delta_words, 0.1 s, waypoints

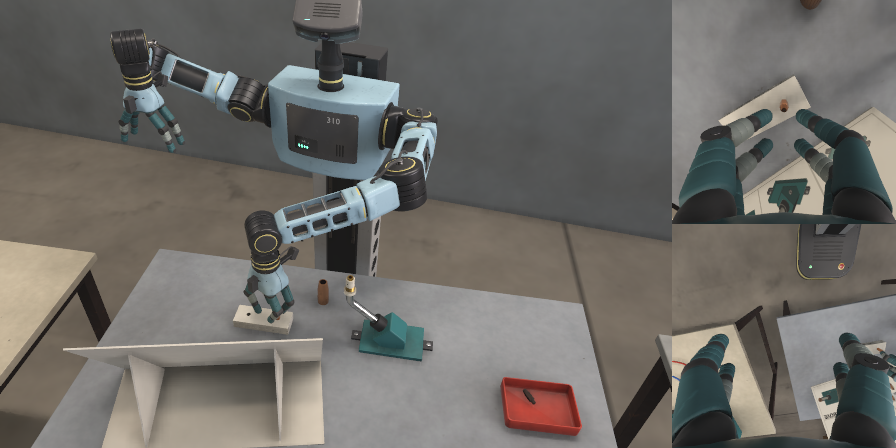R -427 646 1103, 0 100 0, 94 0 -35, 112, tips 19 -66 131, 19 66 131, -19 66 131, -19 -66 131. L -136 899 799, 0 100 0, 76 0 -65, 23, tips 19 20 131, 19 -20 131, -19 -20 131, -19 20 131. Base. Camera 972, 1 63 77, 100 -1 0

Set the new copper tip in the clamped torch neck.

R right 0 tipaway 0t500500500i500500500m500500500r500500500 L down 31 away 1 cw 1 close 1i500500500m500500500r500500500 B500500500
